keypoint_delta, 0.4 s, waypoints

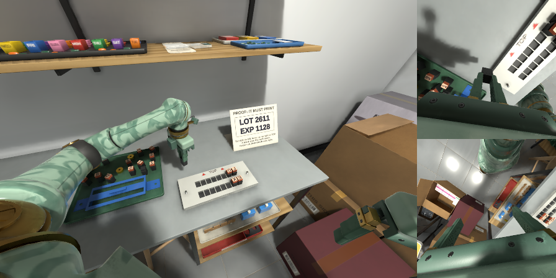R 287 286 50, 0 100 -1, -90 0 43, 110. L -104 424 390, -1 100 0, 65 1 -76, 17. Base. Head 26 40. Camera 1343, 0 64 76, 100 0 0

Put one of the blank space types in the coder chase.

R500500500500500500500500500 L601505476488499510518499490 B500500500 E499500
